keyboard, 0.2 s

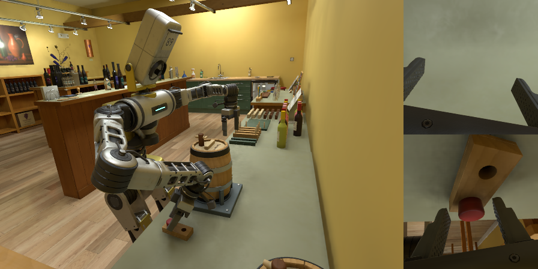R -129 516 648, -53 85 -1, 1 0 -100, 54. L 135 351 1130, 0 100 0, 59 0 81, 110. Base. Camera 554, -2 31 95, 100 5 0

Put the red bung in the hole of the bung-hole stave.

R> x54
